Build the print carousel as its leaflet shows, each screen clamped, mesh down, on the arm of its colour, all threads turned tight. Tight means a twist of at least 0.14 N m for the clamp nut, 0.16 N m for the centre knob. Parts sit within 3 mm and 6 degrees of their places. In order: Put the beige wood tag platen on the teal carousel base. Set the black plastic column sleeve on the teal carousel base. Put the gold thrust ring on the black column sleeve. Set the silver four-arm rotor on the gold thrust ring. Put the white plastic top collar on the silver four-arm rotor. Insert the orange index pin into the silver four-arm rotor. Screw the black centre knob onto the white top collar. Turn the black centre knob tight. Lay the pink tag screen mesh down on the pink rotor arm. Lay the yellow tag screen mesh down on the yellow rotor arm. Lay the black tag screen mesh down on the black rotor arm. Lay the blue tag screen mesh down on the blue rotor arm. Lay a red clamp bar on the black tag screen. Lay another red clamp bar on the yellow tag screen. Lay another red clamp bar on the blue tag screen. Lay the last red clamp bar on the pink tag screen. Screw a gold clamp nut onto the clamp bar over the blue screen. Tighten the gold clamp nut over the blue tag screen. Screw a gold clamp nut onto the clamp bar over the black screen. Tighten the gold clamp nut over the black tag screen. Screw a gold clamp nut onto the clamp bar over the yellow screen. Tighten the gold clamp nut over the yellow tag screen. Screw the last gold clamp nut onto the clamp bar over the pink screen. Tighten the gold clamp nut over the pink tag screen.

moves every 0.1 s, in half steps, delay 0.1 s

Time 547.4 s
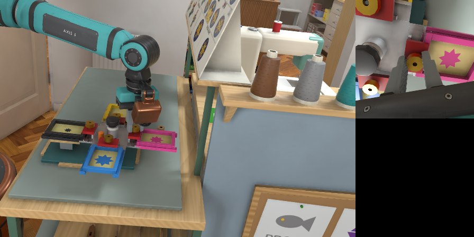C527 R487633477500600500598500520023

R500498500498658500500
R498498500500658500500
R498498501500656500500
R498498501500656500500
R497498503500600500500
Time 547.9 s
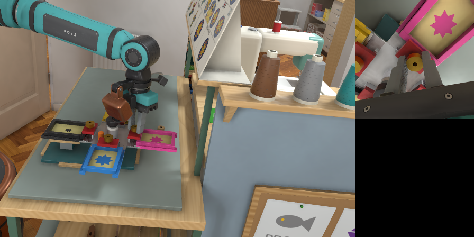C527 R488633477500600500568500426023

R496498502500512500500
R496498503500426500513
R496498503500374500500
R497498501500352500500
R499496501500346500500
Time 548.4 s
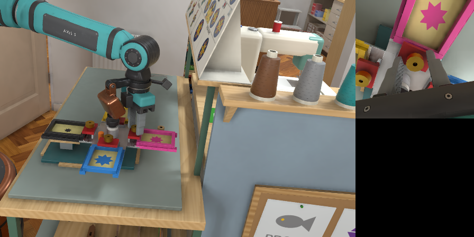C527 R487633477500600500574500432036

R498496501500344500500
R498496501500344500500
R498496500500344498500
R498496502500344498500
R498496502498344498500
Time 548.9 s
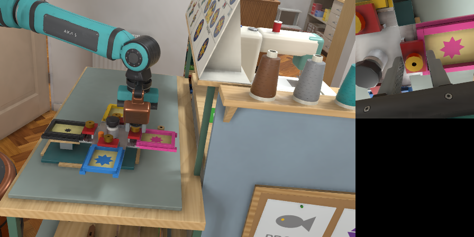C527 R488633477500600500596500527036

R497496501498344499500
R497496501500344500500
R496496501500342500500
R497498502500342500500
R496496502500342500500
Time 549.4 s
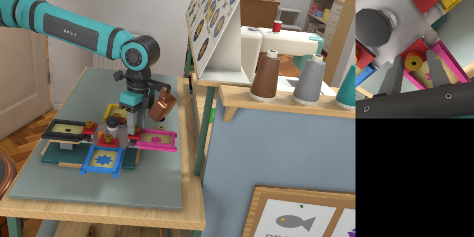C527 R487633477500600500528500596036

R498496502500344500500
R498496502500344500500
R498498501500344500500
R497498501500344500500
R497498500500344500500
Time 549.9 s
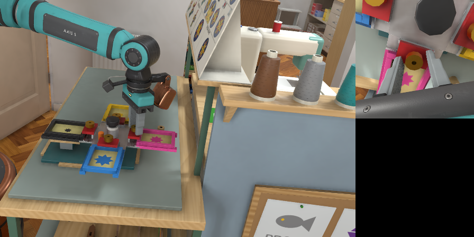C527 R487633477500600500432501574036

R499496501500344500500
R498496501500344500500
R498496501501344502500
R498496500500344502500
R498498502500342502500
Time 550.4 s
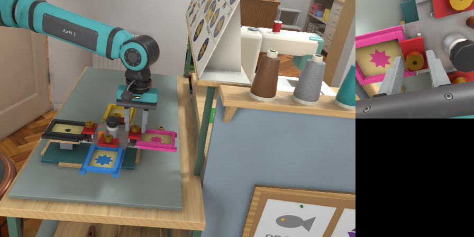C527 R487633477500600500402500481036

R498498501500356500500
R499496502500398500500
R499496502500442500500
hold
hold
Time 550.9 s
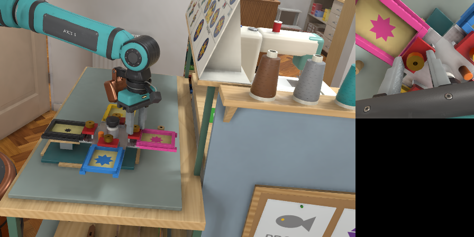C527 R487633477500600500440500420036

hold
hold
R497496502499546498464
R497496502499590498500
R497496502500632500500
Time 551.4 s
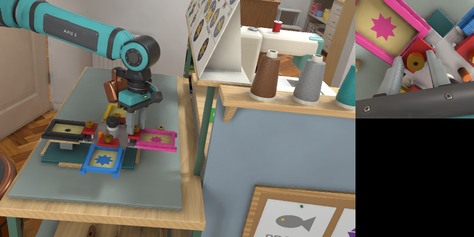C527 R487633477500600500430500429025

R499496501500648500500
R499496502500654500500
R497496501500656500500
R498496502500656498500
R498496502500656498500
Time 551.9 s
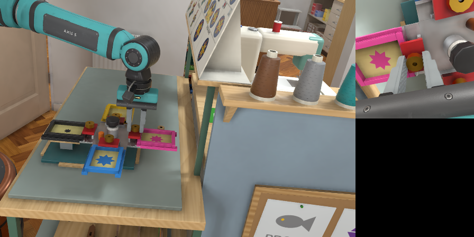C527 R487633477500600500402500519025

R498496502500656498500
R499496503499658498500
R499496503499658498500
R499496501499658499500
R499496502498656499500
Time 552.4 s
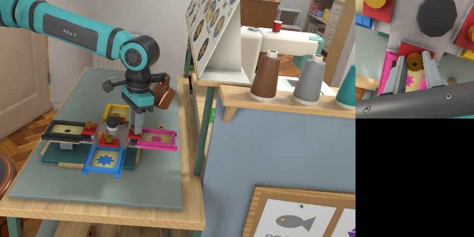C527 R487633477500600500465500594025

R499496502498656499500
R500496502500656500500
R500496502500656498500
R501496502499656498500
R498496501499656498500
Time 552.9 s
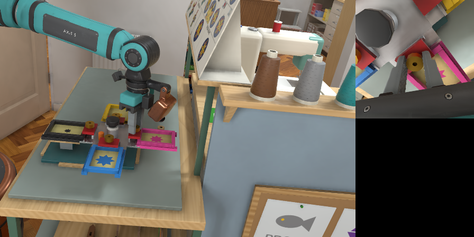C527 R487633477500600500561500579025

R498496501499658498500
R499496502500658500500
R499496502500658500500
R498496501500656500500
R498496502500656500500
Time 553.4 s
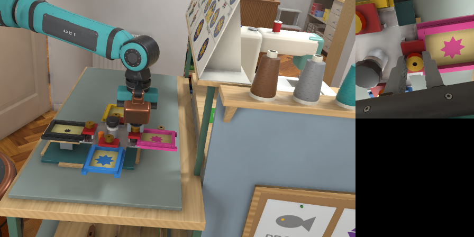C527 R487633477500600500599500489025

R498496502500656500500
R496496501500656500500
R497496502501656502500
R497496503501600501500
R496496502502512501500
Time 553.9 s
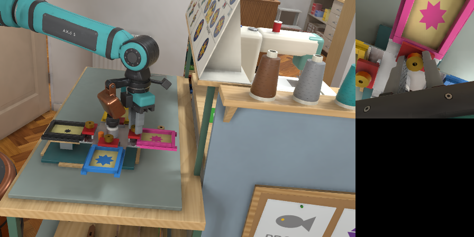C527 R487633477501600500546499411025

R497496501499428502512
R497496501500376500500
R497496501500354500500
R499498501500346500500
R498496501500344500500
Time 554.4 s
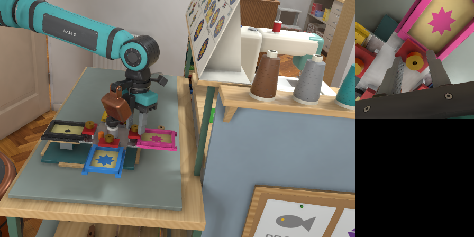C527 R487633477500600500590500457037

R498496501500344500500
R498496500500344500500
R498496502500344500500
R498496502500342498500
R497496501501342498500
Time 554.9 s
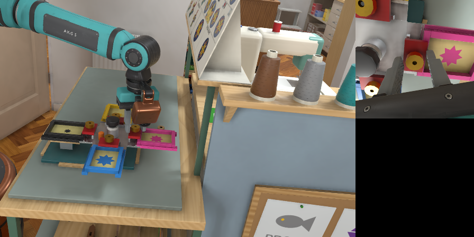C527 R487633477499600500584500554037

R497496501499342497500
R497496500499344499500
R498498501500344500500
R498498501500344500500
R498498500500344500500
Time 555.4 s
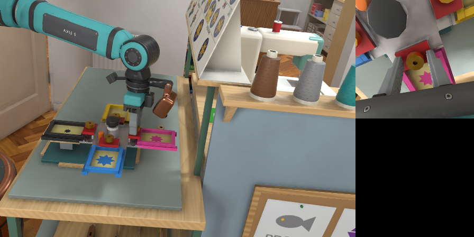C527 R487633477500600500497500600037

R498496502500344500500
R498496501500344500500
R497496501500344500500
R497498500500344500500
R497496500500344500500
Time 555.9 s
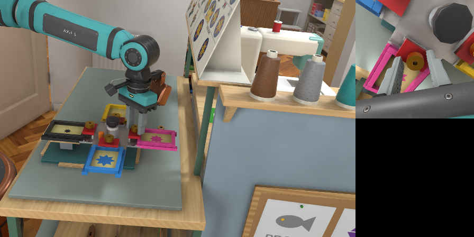C527 R487633477500600500414501550037

R498496501500342500500
R499496503500342500500
R498498502500342502500
R498498502500344502500
R498498501499358502500
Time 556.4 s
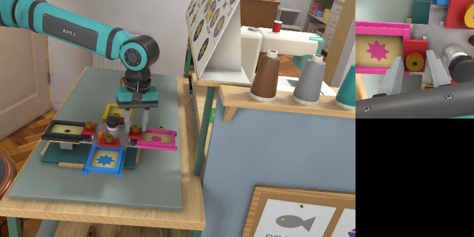C527 R487633477500600500412500452037

R497496501500398500500
hold
hold
hold
hold
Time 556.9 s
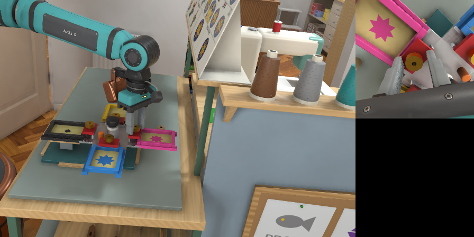C527 R487633477500600500442500419037

hold
R498496501500544500463
R498496501500590500500
R498498501500630500500
R499498501499648499500
R497496500498654499500
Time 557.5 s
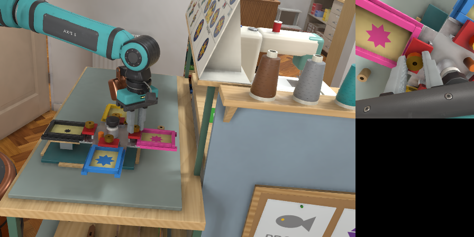C527 R487633477500600500413500450024

R497496501498656499500
R498496502500658498500
R498496502500658498500
R498496502500658498500
R498496501499656498500
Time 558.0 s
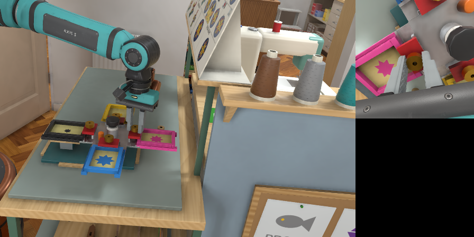C527 R487633477500600500412500548023

R498496501499656498500
R499496501500656497500
R499496502499656497500
R499496502499656497500
R498496502500656500500
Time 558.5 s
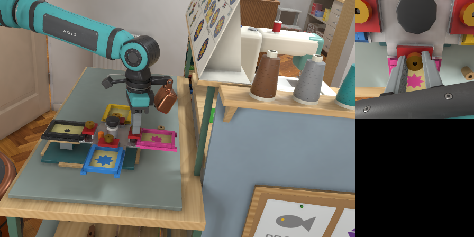C527 R487633477500600500495500600023

R498496500500658500500
R498496500500658498500
R498496501497658499500
R498496501497656500500
R499496502500656500500
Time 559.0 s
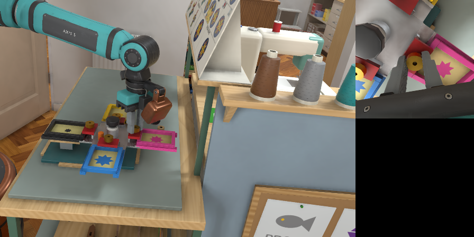C527 R487633477500600500582500557023

R497496501500656500500
R498496501500656500500
R496496502500656500500
R496496500500658500500
R496496501500658500500
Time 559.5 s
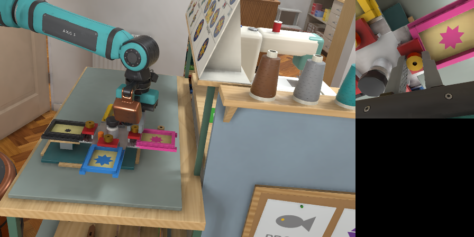C527 R487633477501600500592499460023

R497496502501656502500
R496498501500600503500
R497498500500512503500
R497498501499428502513
R497496501499374502500
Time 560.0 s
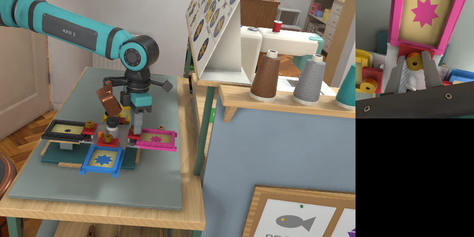C527 R487633477501600500547499412023

R496496502500352500500
R497496503500344500500
R498498501500344500500
R498496501500344500500
R499496502500344500500
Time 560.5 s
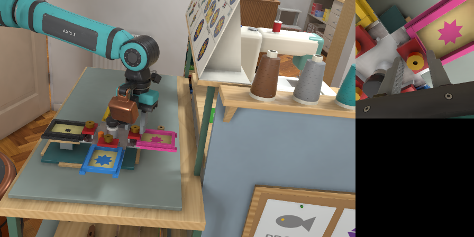C527 R487633477500600500599500486036

R498496502500344500500
R498496502500344500500
R497496501500344500500
R499496502500342500500
R499496501501342499500
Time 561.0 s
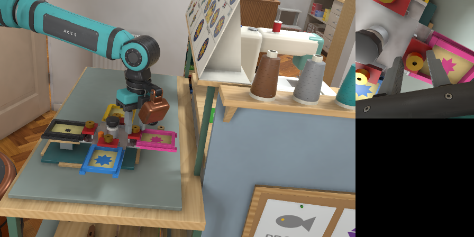C527 R487633477500600500564500577036

R498498501502342499500
R496498501500344500500
R496498503500344500500
R498496502500344500500
R498496501500344500500
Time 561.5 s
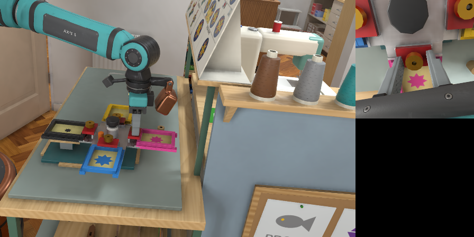C527 R487633477500600500467500595036

R499496502500344500500
R499496502500344500500
R499496501500344500500
R498498501500344500500
R498498501501344502500
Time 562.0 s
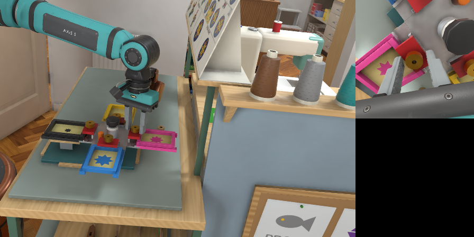C527 R487633477500600499402501522036

R498498502500342502500
R498496502500342502500
R498496501500356500500
R496496503500398500500
R496496502500442500500
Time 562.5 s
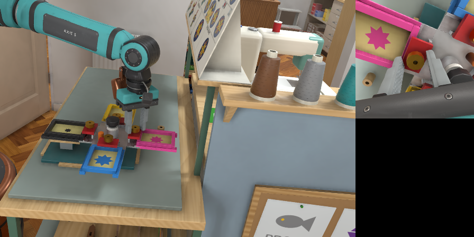C527 R487633477500600500429500430036

hold
R498496501
hold
hold
R498498501500500500464
